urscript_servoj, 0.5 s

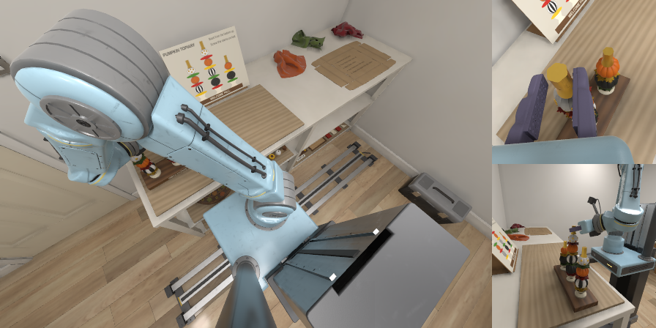R joints -51 28 -2 116 -97 98 -66, 455 193 281, 55 -77 -33, -81 -58 1, 27. Torso joints 552. Camera -8 148 700, 37 -27 -89, -58 -81 0
servoj([-0.8982, 0.4911, -0.0405, 2.0216, -1.6899, 1.7078, -1.1498])
rq_move(158)
set_torso([0.552])

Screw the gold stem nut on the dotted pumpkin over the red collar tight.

servoj([-0.6324, 0.2741, 0.1278, 2.0887, -1.3346, 1.1481, -1.3360])
